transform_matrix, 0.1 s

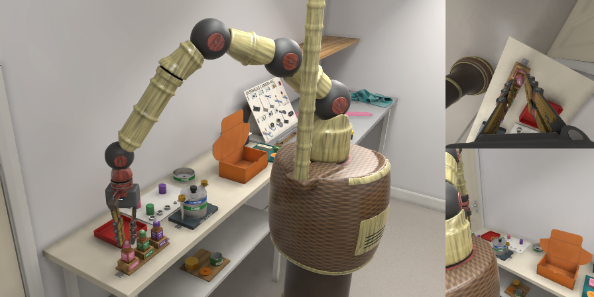R 296 614 115, 0 0 -100, 70 71 0, 24. Base. Camera -751 1131 913, 69 -60 -40, -65 -76 1
matrix: -0.714 0.700 -0.003 0.296 0.700 0.714 0.003 0.614 0.004 0.000 -1.000 0.115; gripper: 0.024
base: 0.000 0.000 0.000

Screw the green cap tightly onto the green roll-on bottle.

matrix: -0.726 0.688 -0.001 0.301 0.687 0.725 0.045 0.611 0.031 0.032 -0.999 0.139; gripper: 0.036
